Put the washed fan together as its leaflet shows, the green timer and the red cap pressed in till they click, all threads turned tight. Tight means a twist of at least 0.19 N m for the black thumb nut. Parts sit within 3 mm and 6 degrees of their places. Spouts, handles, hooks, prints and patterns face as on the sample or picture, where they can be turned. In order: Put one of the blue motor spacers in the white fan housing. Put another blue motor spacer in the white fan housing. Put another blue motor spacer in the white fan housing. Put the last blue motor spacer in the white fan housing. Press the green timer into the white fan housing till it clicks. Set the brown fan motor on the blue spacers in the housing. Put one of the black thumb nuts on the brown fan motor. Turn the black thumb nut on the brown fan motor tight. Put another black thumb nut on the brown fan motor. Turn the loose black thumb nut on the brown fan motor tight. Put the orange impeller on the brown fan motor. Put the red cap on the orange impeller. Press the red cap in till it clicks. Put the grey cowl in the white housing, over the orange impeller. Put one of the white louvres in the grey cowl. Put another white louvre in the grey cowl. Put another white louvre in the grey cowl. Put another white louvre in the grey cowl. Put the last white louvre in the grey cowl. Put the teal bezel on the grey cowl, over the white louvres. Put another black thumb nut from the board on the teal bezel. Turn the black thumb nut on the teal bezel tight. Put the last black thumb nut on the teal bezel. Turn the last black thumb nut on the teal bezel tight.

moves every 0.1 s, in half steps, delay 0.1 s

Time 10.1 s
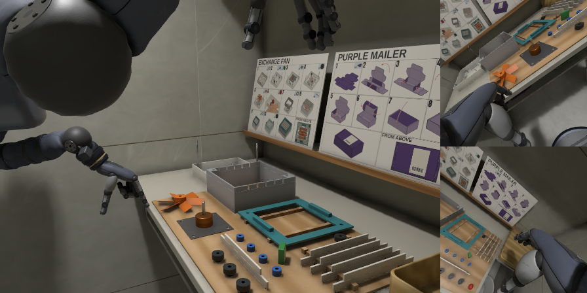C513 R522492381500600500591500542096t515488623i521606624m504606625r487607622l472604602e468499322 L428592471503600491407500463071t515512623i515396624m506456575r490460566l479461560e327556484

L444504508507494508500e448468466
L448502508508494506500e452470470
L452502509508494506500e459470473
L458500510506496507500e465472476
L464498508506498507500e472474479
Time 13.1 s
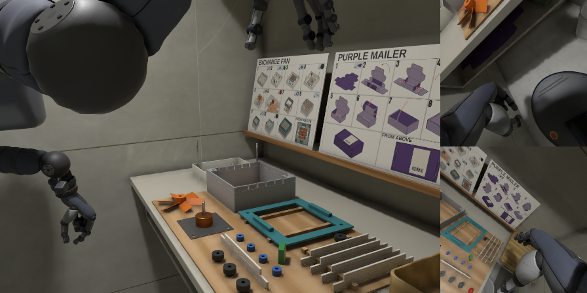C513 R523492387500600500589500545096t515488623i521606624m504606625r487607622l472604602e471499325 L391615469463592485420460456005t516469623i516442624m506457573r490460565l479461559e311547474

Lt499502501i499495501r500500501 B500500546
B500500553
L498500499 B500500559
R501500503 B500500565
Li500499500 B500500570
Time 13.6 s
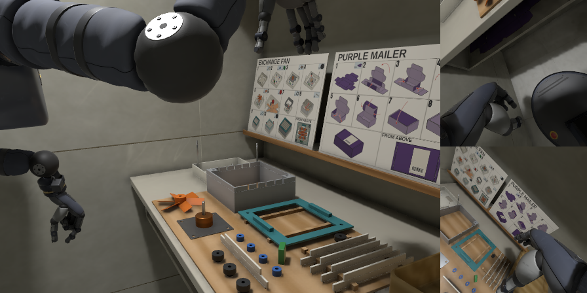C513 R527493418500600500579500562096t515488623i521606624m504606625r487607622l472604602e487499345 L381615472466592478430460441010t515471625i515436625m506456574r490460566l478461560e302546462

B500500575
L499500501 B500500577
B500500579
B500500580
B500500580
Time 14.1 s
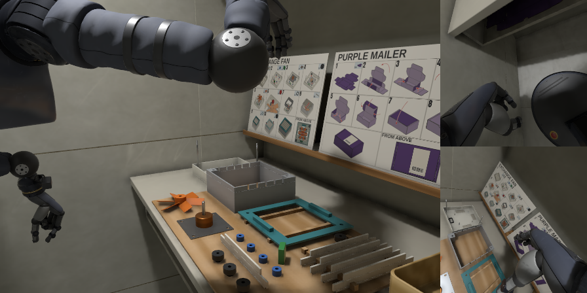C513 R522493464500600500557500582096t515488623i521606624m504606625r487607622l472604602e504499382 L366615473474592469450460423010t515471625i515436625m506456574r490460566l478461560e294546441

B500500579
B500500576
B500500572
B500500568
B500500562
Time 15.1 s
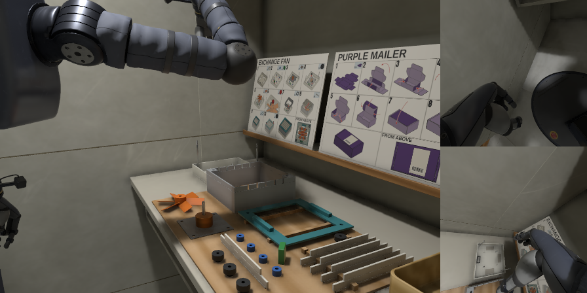C513 R485493530500600500512500599096t515488623i521606624m504606625r487607622l472604602e507499452 L343615465491592461492460409010t515471625i515436625m506456574r490460566l478461560e294546401

L502500500 B500500515
R502498498 B501500506
B509500501
B523500499
B537500500
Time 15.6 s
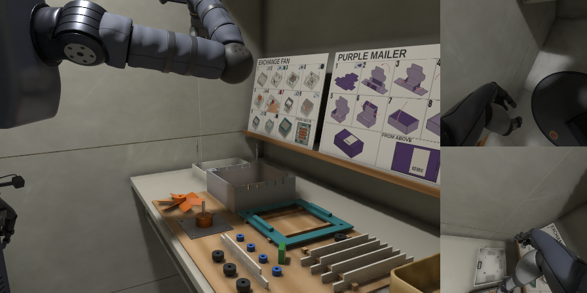C513 R481492535500600500508500600096t515488623i521606624m504606625r487607622l472604602e506499460 L342615466493592461495460408010t515471625i515436625m506456574r490460566l478461560e296546399

B548500500
B554500501
B553500501
R500498496 B546500501
B535500500
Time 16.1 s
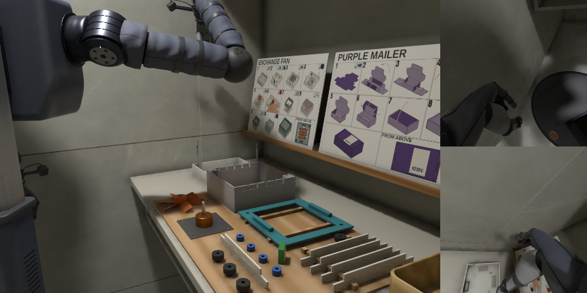C513 R483493565500600499508501600096t515488623i521606624m504606625r487607622l472604602e508499485 L344615494493591460496460409010t515471625i515436625m506456574r490460566l478461560e298546424

B520500500
B506500497
B499500487
R499496490 B499500472
R502500496 B500500458
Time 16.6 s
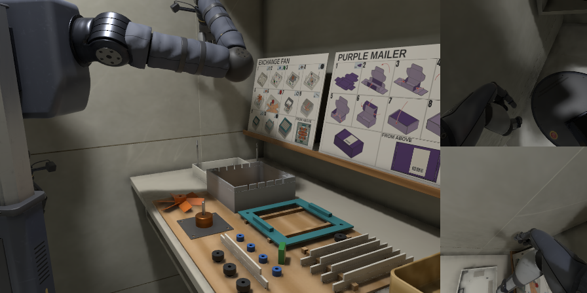C513 R486492568500600500511500599096t515488623i521606624m504606625r487607622l472604602e509499493 L346615501492592460493460409010t515471625i515436625m506456574r490460566l478461560e298546435

L503500504 B500500446
R504502501 B500500437
B500500431
B500500429
B500500430
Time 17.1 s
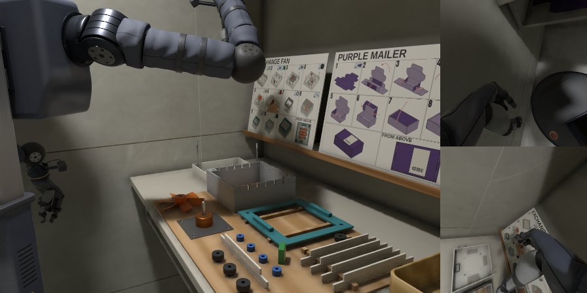C513 R509493539500600500533500594096t515488623i521606624m504606625r487607622l472604602e514499463 L356615507483591463473460413010t515471625i515436625m506456574r490460566l478461560e295547452

B500500435
B500500443
B500500453
R498500501 B500500466
B500500480
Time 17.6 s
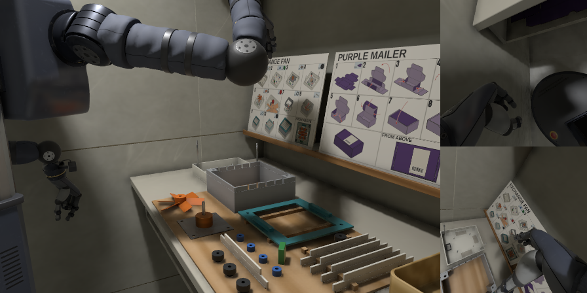C513 R523493507500600500553500585096t515488623i521606624m504606625r487607622l472604602e511499430 L367615509476591468454460421010t515471625i515436625m506456574r490460566l478461560e296547470

R498500504
R497500507
L498500501
R500498500
hold
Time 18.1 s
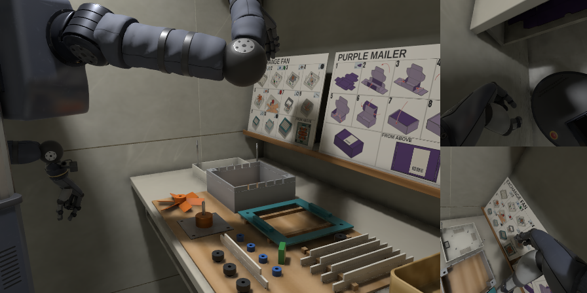C513 R524493505500600500555500584096t515488623i521606624m504606625r487607622l472604602e510499426 L368615510475591468453460422010t515471625i515436625m506456574r490460566l478461560e296546473

hold
hold
E499500
E486502
E459506
E427510
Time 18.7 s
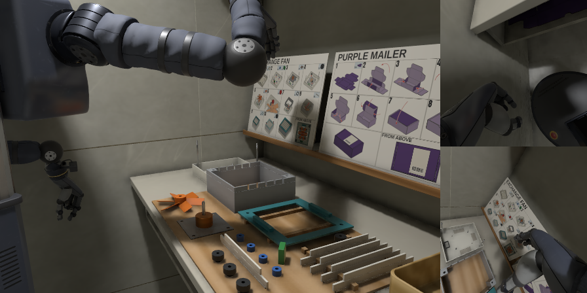C513 R524492505500600500555500584096t515488623i521606624m504606625r487607622l472604602e510499426 L368615509475592468453460422010t515471625i515436625m506456574r490460566l478461560e296546473

E406513
E404513
E424510
hold
hold
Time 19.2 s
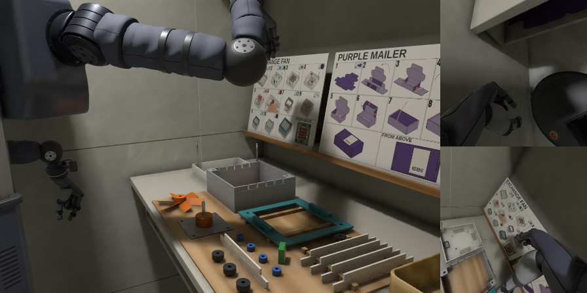C513 R524492505500600500555500584096t515488623i521606624m504606625r487607622l472604602e510499426 L368615509475592468453460422010t515471625i515436625m506456574r490460566l478461560e296546473

hold
hold
hold
hold
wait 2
R500506500499504502500
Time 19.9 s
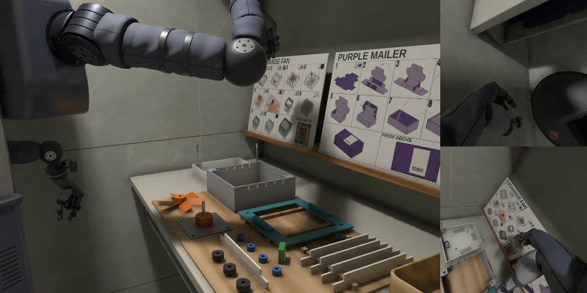C513 R524492505500600500555500584096t515488623i521606624m504606625r487607622l472604602e510499426 L368615509475592468453460422010t515471625i515436625m506456574r490460566l478461560e296546473

R503520499496510503500
R506536496494518504500e496498480
R510552494494526504500e494494468
R513566488491532504500e493492465
R512582481491538504500e490496466
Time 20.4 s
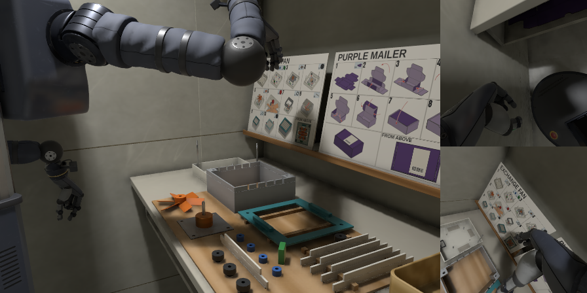C513 R525502504496600496568505574096t515488623i521606624m504606625r487607622l472604602e509498423 L368615509475592468453460422010t515471625i515436625m506456574r490460566l478461560e296546473

R513594475490542502500e488492461
R510604467488546501500e488482456
R506610456489548499500e488472453
R502614443491546496500
R497616431492546494500
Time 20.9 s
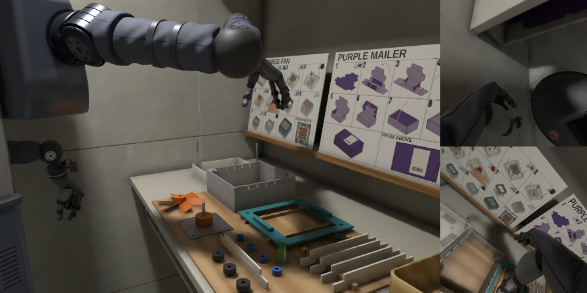C513 R528530494492599488592512538096t515488623i521606624m504606625r487607622l472604602e506494411 L368615510475591468453460422010t515471625i515436625m506456574r490460566l478461560e296546473

R490612421492544494500
R484606411493540492500
R479598404494538490500
R471586398496536491500
R467572396497532492500
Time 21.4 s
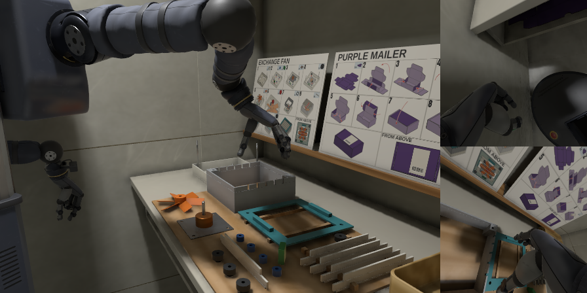C513 R524560470494599484600506500096t515488623i521606624m504606625r487607622l472604602e502483402 L368615509475592468453460422010t515471625i515436625m506456574r490460566l478461560e296546473

R463560396498528495500
R460548402497526496500
R461534409497522496500
R465524418499520497500e496464507
R468516430498518499500e501464512
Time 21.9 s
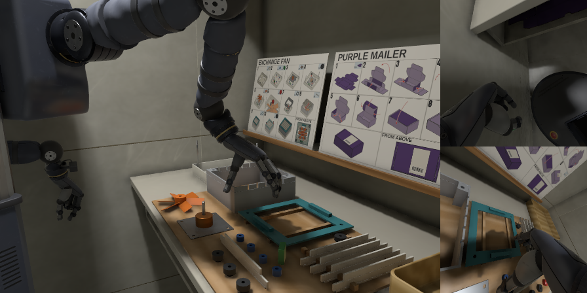C513 R513573442495599484597501476096t515488623i521606624m504606625r487607622l472604602e500470400 L368615509475592468453460422010t515471625i515436625m506456574r490460566l478461560e296546473

R471510441498514499500e501472512
R478506455498510499500e501478507
R486502470500508500500
R493500487
R497500496
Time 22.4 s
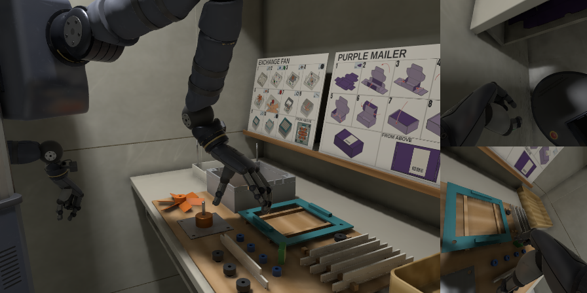C513 R507576430494599484594500465096t515488623i521606624m504606625r487607622l472604602e500462403 L368615509475592468453460422010t515471625i515436625m506456574r490460566l478461560e296546473

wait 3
Ri498500500m500487500r500495501
R500500500i496500500m500461491r500472499l501485506
Ri495500500m501443468r501440477l505454502
Ri496500500m502452453r502440452l507436478
Rm502475459r504464447l506451454
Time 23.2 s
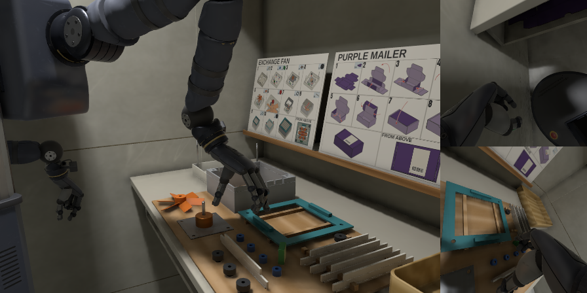C513 R507576430494599484594500465084t515488623i518606624m504568616r486576620l473587609e500462403 L368615509475592468453460422010t515471625i515436625m506456574r490460566l478461560e296546473

Rr503491465
Rm501499492r500500487l501499476
Rl500501492
R500494500t500506501i500489501m500500499r500500499
R500480500t500512501i500483501r500500499l500500498
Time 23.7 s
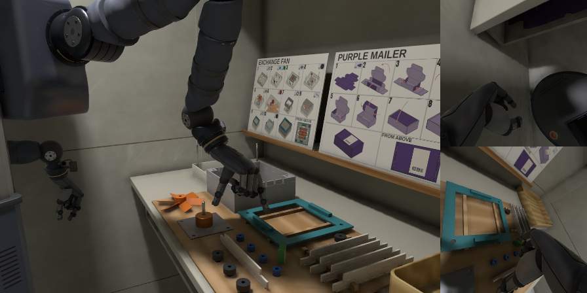C513 R507576430494599484594500465071t515488623i515605624m506544574r490540567l479539561e500462403 L368615509475592468453460422010t515471625i515436625m506456574r490460566l478461560e296546473

R500472500500502500500t500512501i500484501
R499478502500506500500t500513500i500487500
R499500502500514500500t500513500i500486500
R501534498500526500500t500513500i500487500
R503560499499532502500t500513500i500488500
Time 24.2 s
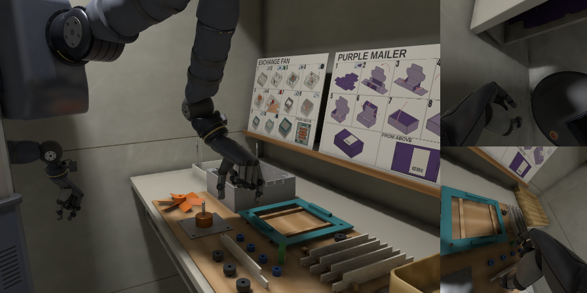C513 R507572430493599484592500460043t515505624i515583625m506544574r490540566l478539559e499459403 L368615510475592468453460422010t515471625i515436625m506456574r490460566l478461560e296546473

R503572499500528500500t500511500i500488500
R500568500500518500500t500510500i500496500
R498550499t500509500i500496500
R498532499t500501500i500497500
Rt501515497i502480495m500500498r500500498l501501499
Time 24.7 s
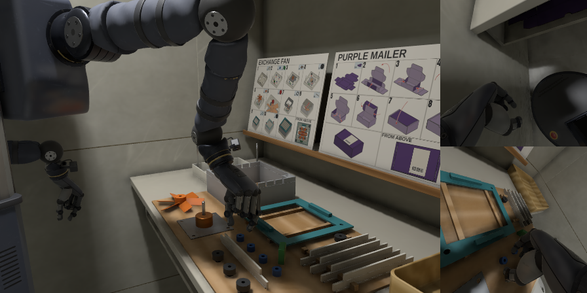C513 R507588429489598486582501442019t515522624i516569625m506544574r490540566l478539559e501480400 L368615509475592468453460422010t515471625i515436625m506456574r490460566l478461560e296546473

Rt500504500i500498500m499500500r499500500l501500500
R499500502m500500501r500500501
R499500502m500500501r500500501l500500501
Ri499504501
hold
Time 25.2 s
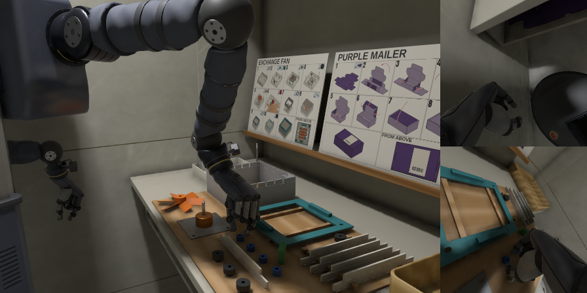C513 R507590430490598486582500442011t515528624i516565625m506544574r490540566l479539559e501482400 L368615509475592468453460422010t515471625i515436625m506456574r490460566l478461560e296546473

hold
R500508500498502499500
R497516501
R497518501
R500516500
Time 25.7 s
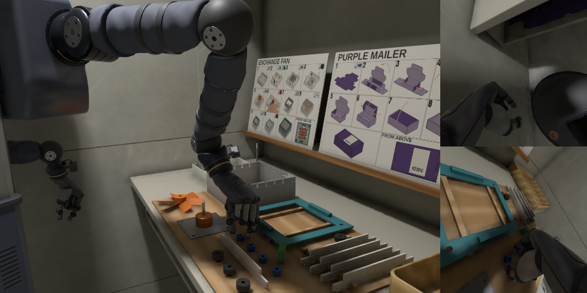C513 R507592430490598485581500442012t515527624i515566626m506544574r490540566l479539560e501484400 L368615509475592468453460422010t515471625i515436625m506456574r490460566l478461560e296546473

R500510500
hold
hold
Rt500505500i500495500
Rt500506500
Ri501494500
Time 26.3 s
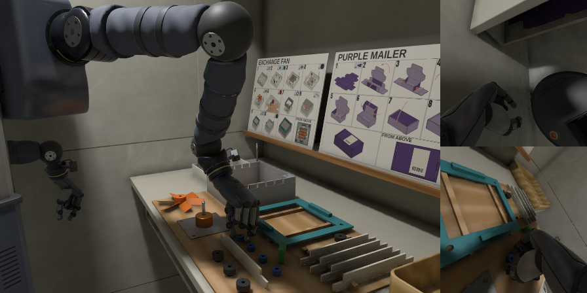C513 R507594430490598485581500442012t515528624i515566626m506544574r490540566l479539560e501487400 L368615509475592468453460422010t515471625i515436625m506456574r490460566l478461560e296546473

Rt500505500i501493500
Rt500499500i501493500
R500502500t500501500i501495499
Rt500505498i501493497l500500499
Rt501512496i501491496m500500497r500500497l500500497
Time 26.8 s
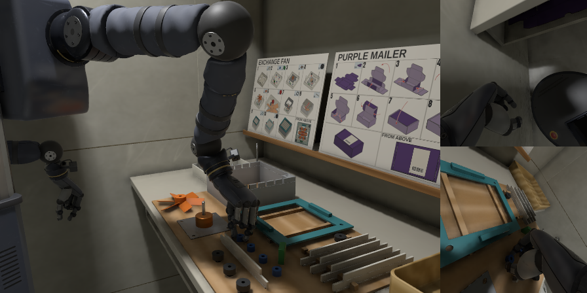C513 R507594430490598485581499442006t515531625i516560627m506544574r490540566l479539560e501486400 L368615509475592468453460422010t515471625i515436625m506456574r490460566l478461560e296546473

Rt501515495i501489496l501500497
Rm500500497r500500497
Rt502512497m500500497r500500497l501501497
Rt502511497i502488496m500500497r500500497
Rm500500497
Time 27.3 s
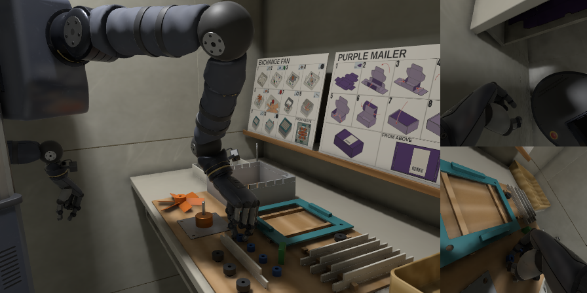C513 R507594430490598485581500442003t515533624i516560626m506544571r490540563l479539556e501487400 L368615509475592468453460422010t515471625i515436625m506456574r490460566l478461560e296546473

Rt501512496m500500497r500500497l500500498
hold
R500498500t501512497m500500497r500501497l500500498
R500484500
R500462500m500500497l500501498
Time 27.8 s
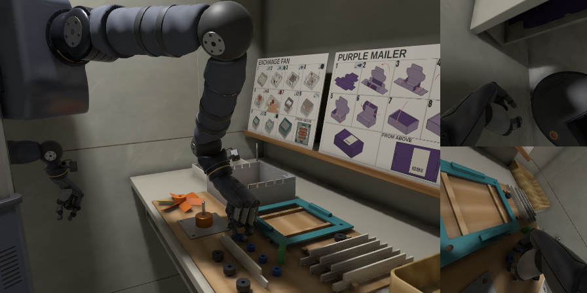C513 R507594429490598485581500442004t515533624i516559625m506544566r490540558l479540553e501486400 L368615509475592468453460422010t515471625i515436625m506456574r490460566l478461560e296546473

R502428501t501509498i501492498m500500497r499501499
R500402504500498500500t501506499i501495499m500501499r499502499l500501500
R498402521500492500500t501506498m500500501r500501500
R498420544500484500500t501507498i501492498r500501501
R500454576500472500500t501509497i501491497
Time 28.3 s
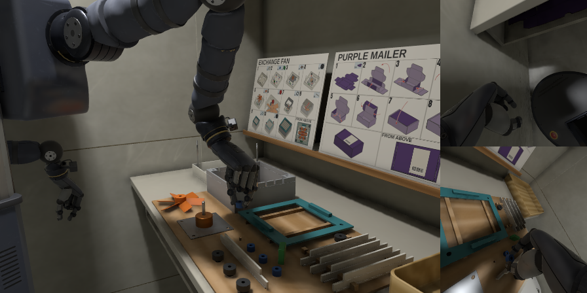C513 R507572433491598485584499445004t515533624i516561626m507544564r490542557l478541552e500467402 L368615509475592468453460422010t515471625i515436625m506456574r490460566l478461560e296546473

R499482605500460500500i501489496m500501499r500501499
R499498623499454502500t502511497i502489496l500500499
R500502630500452500500t502512496i502488496m500501498
R500502630501452498500
R498500629501452498500
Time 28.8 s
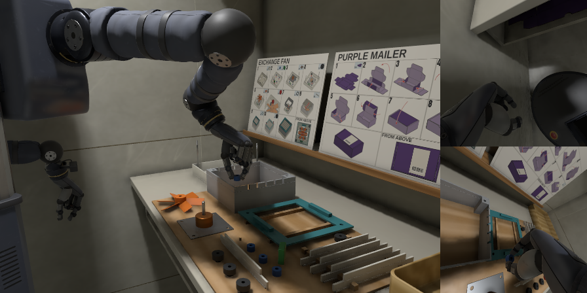C513 R507568463497598482598500482004t515533624i516560625m507545563r490543556l478541551e502489402 L368615509475592468453460422010t515471625i515436625m506456574r490460566l478461560e296546473

R497500631500450500500
R498502633500450500500
R499502631503450499500
R497502631503450499500
R497502631501450498500e503534584
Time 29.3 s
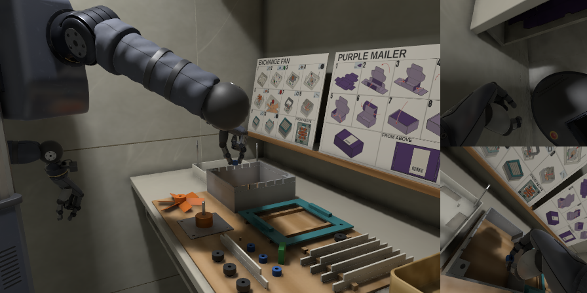C513 R507568499505598483596500528004t515533624i516560626m507545563r490543556l478541551e500520419 L368615510475592468453460422010t515471625i515436625m506456574r490460566l478461560e296546473

R499502631501450498500
R500502630502450501500
R498502629502450501500
R498502629502450501500
R498502629503450499500
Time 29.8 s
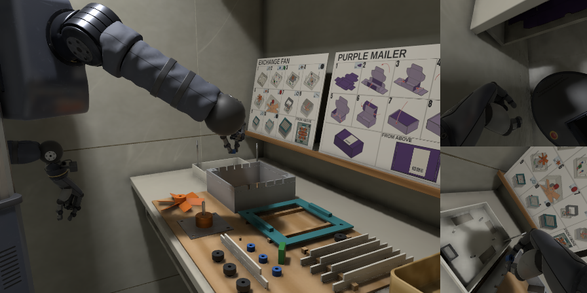C513 R506567535512598486573501569004t515533624i516560626m507545563r490543556l478541551e500527443 L368615509475592468453460422010t515471625i515436625m506456574r490460566l478461560e296546473

R499502627503452499500
R501506619502454501500
R502518595502462501500
R500536567503474499500e489496544
R500562536503486499500
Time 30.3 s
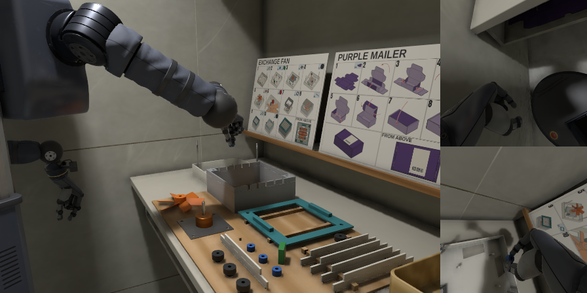C513 R506570566516598492539501592004t515533624i516560626m507545563r490543556l478541551e496526466 L368615510475592468453460422010t515471625i515436625m506456574r490460566l478461560e296546473

R502580510
R503572499
R501548498502500501500t501510497i501490497
R500522500t501506498i501494498
Rt501505499i501495499m500499502r500500501l501500501
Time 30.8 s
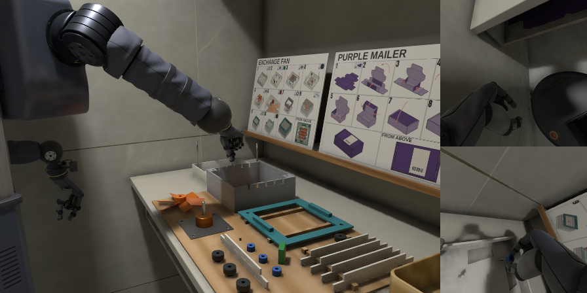C513 R506585569516598494536500593004t515533624i516560626m507545563r490543556l478541551e492530469 L368615509475592468453460422010t515471625i515436625m506456574r490460566l478461560e296546473

Rr500499502l501500502
R501500498t501506499m500499503
Rl500499502
hold
hold
R498504499504500497500
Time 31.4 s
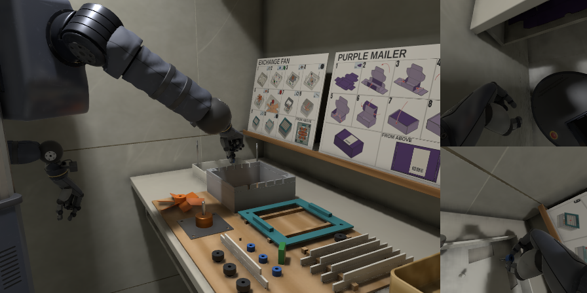C513 R507586569516598494536500593004t516533624i516561626m507544566r490542558l478540554e492531469 L368615509475592468453460422010t515471625i515436625m506456574r490460566l478461560e296546473

R498508499506500496500
R498514499
R500520500
R500526500
R500528500t500504499i500495499m500500501r500500501
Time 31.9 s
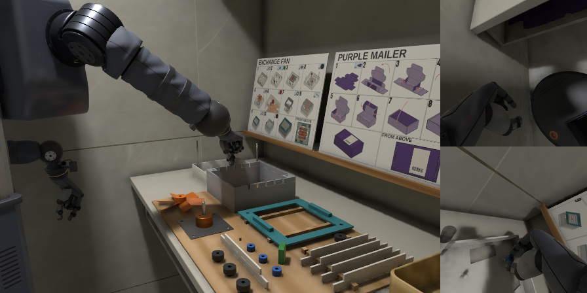C513 R506589569518598497536497593004t516533624i516561626m507544566r490542559l478540554e491532468 L368615509475592468453460422010t515471625i515436625m506456574r490460566l478461560e296546473

R500524500t500501500i500498500m500500501r500500501
R498516499t500499500i500501500m500500499r500500499
R498508499t500498500i500502500m500500499r500500499
Rt500497500i500503500
Rt500496500i499504500
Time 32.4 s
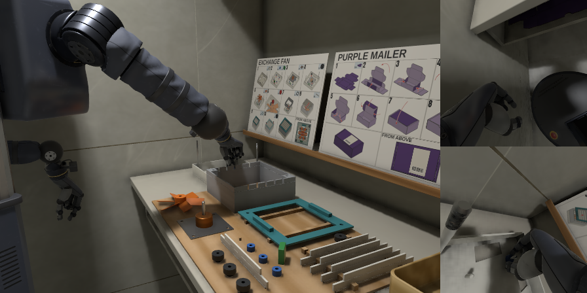C513 R506594569518598497536497593006t515532625i516562626m507544566r490542558l478540554e489534468 L368615509475592468453460422010t515471625i515436625m506456574r490460566l478461560e296546473

Rt500495500i500504499m500500502r500499503l500500502
Rt500495500m500501504r500499505l500500503
Rt500496500i500501499m500500504r500500504
Rt500497500m499501504r500501503
Rm499500502r500500502l500500502
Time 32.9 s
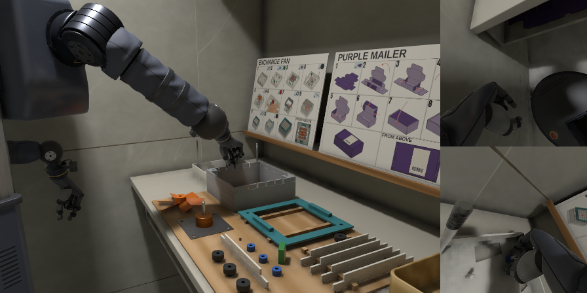C513 R506594569518598497536497593014t515526624i515567625m507544569r490541563l478540556e489534468 L368615509475592468453460422010t515471625i515436625m506456574r490460566l478461560e296546473

R500498500m500500502
R500484500m500500502
R502462501t500502500m500500502r500499502l501499502
R502428501t500503500m500500502
R500402496500502500500t500502500i500499500m500499502l501499501
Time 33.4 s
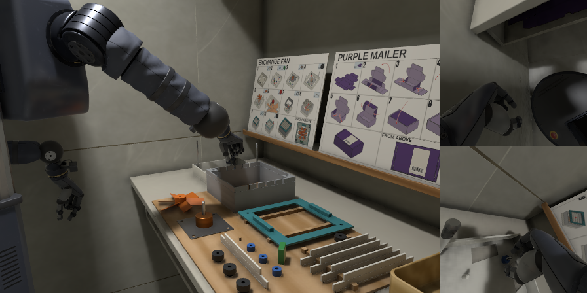C513 R506588569518598497536497593014t515526624i515566625m506544572r490540565l478540559e491533468 L368615509475592468453460422010t515471625i515436625m506456574r490460566l478461560e296547473

R501404480500510500500t500506499i500494499m500499500r500500499l500500499e530468486
R502422461499520502500t500501500i499500500m500500501r499500500l500500499
R505454431501534503500t500499500i500501500l501500500
R508482403501550503500m500500501r500500501l500500501
R510496382500560504500t500498500
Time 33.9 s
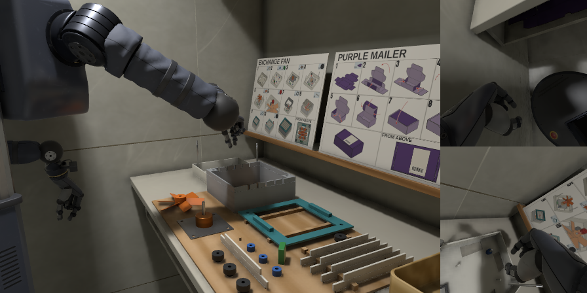C513 R507569557516599494554496584011t515528624i515566625m506544574r490540566l479539559e497527461 L368615510475591468453460422010t515471625i515436625m506456574r490460566l478461560e296546473

R510500373500564504500
R511502371501566503500
R511502371503566504500e503498428
R511504371503566504500e501494427
R509504370501568503500e497492429
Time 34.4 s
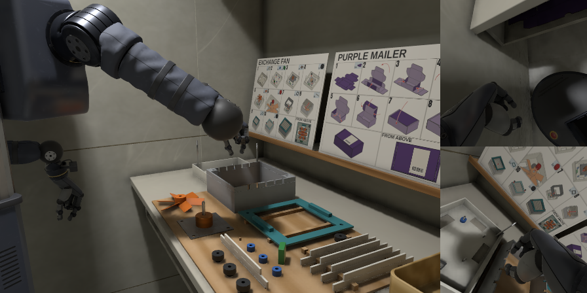C513 R510568523507599490592497538012t515527624i515566625m506543574r490540566l478539560e498529440 L368615510475591468453460422010t515471625i515436625m506456574r490460566l478461560e296547473

R510502369501568503500
R510502369502568501500
R510502369502566501500
R510502369502566501500
R510502369502568501500e496450419
